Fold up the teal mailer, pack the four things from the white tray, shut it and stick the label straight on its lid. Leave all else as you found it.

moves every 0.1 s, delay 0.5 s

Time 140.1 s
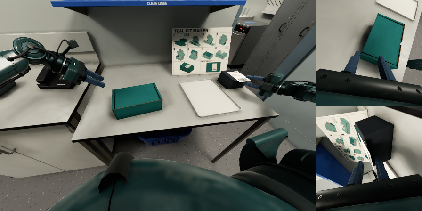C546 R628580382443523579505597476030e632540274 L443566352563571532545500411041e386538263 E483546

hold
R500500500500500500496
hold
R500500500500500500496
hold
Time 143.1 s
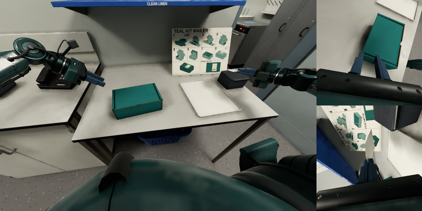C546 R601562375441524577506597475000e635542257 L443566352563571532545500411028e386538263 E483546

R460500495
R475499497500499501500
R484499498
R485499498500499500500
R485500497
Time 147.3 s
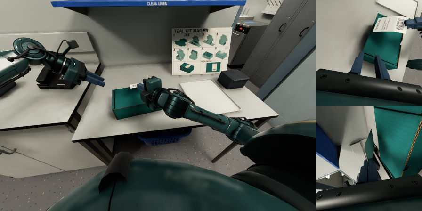C546 R482565344437523574506597476000e584587303 L443566352563571532545500411028e386538263 E483546

R502509496 L546508508500505502500
R502509496 L546508509500505502500
R501510496 L545508509500506502500
R500510498 L546508508500506502500
R500510498 L546508508500506502500
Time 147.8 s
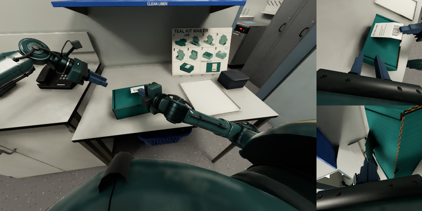C545 R482571343436522573505597475000e586589299 L448567353563571530542500409028e387538264 E483546

R501509498 L542509507500505502500
R501506499 L527516505500503501500
L510522502
R499500500 L500521501
L499515500501500500500
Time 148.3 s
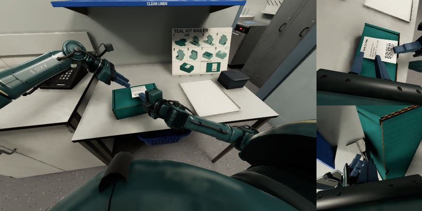C546 R483576341436522573505597475000e588591296 L472572357563574523533502405028e399539277 E483546

L500508500
hold
hold
R500499500501500500518
hold
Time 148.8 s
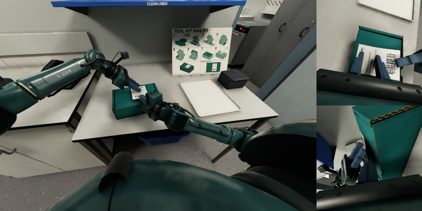C546 R483578341436522573505597475000e589592294 L481579359563575520529502404028e407542283 E483546

R500500500500500500500
hold
hold
hold
R502502498
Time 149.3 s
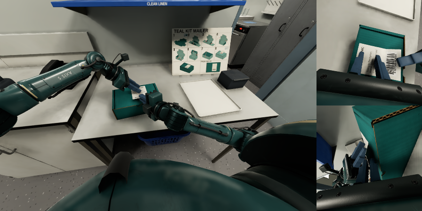C546 R483578341436522574505597475011e589592294 L481581359564574521529503404028e407543283 E483546

R505501493
R507501489
R508502487499500500500
R513497491
R522491497
R531485505e534475502 L500499500
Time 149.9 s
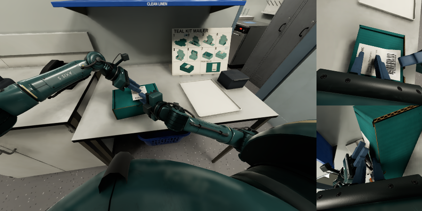C545 R483577341436522574505597476018e589592294 L481581359563574521529503404028e407543282 E483546

R537483511 L500494499499500500500
R541482516 L497492496
R543482518 L491493491499500500500
R542484520 L490501491500500500500
R540486520 L494509495502500500500
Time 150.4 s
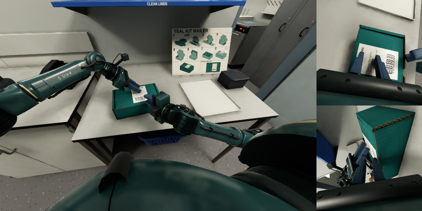C545 R491575336436522573505597475018e595590292 L481581359563574521529503404028e407543283 E483546

R535488518 L499512499502500501500
R529491515
R519494510 L502500498499500500500
R509497505 L505493494498500500500
L514489487498500500500
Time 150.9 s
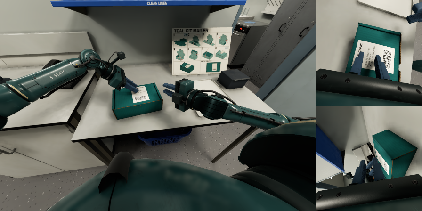C545 R512567345436523573505597475018e618568288 L478579356563574521529503404028e403542280 E483546

L525492481e500491501
L525503483500500500500e501496501
L514512491502500500500e500502500
L504513498
L500508500501500500500
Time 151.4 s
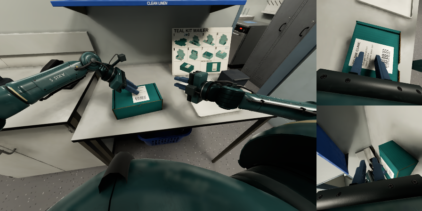C546 R523563351436523573505597475018e628549282 L479580354563575521529503404028e403543280 E483546

hold
R500501501
hold
hold
hold
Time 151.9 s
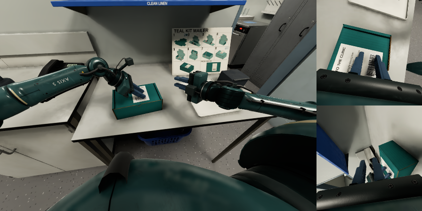C545 R523563351436523574505597475018e628549282 L487581349563574522529504404028e402542280 E483546

hold
hold
hold
R499500501
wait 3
R500501500500500500532 L495490499499500501522
L488477498499500500500
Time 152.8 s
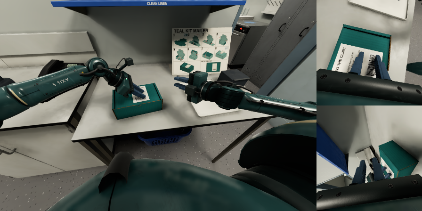C545 R523563351436523574505597475018e628550282 L487581349563574522529504404028e402542280 E483546

L477468497499499499500
L467471494499497499500
L458477493499496498500
L453484492500495498500
L450489492500494498500
L451489491500494498500
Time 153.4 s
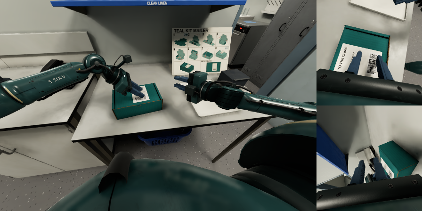C546 R523563351436523574505597475028e628550282 L485577348563574522529503404042e401540279 E483546

L453489492500494498500
L456490493500495499500
L463492494499496499500
L471494495499497499500
L483497497500498499500
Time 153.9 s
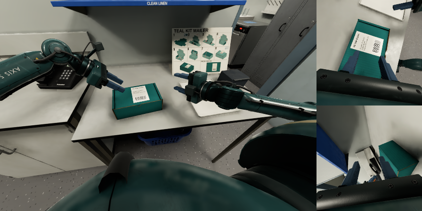C546 R523563351436523573505597475050e628550283 L464566345563573526537501407050e389537267 E483546

hold
hold
hold
hold
hold
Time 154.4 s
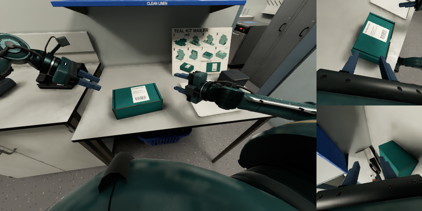C546 R523563351436523574505597475050e628550283 L443561341563571531545500411050e381537255 E483546

hold
hold
hold
hold
hold
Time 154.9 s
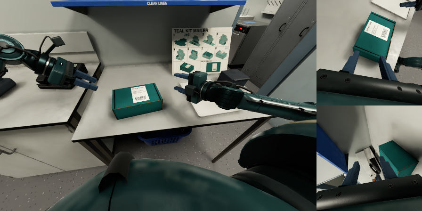C546 R523563351436523574505597475050e628550283 L441561341563571532545500411050e380537254 E483546

hold
hold
hold
hold
hold
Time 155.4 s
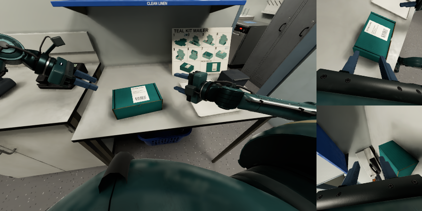C546 R523563351436523574505597475050e628550283 L441561341563571532545500411050e380537254 E483546

done
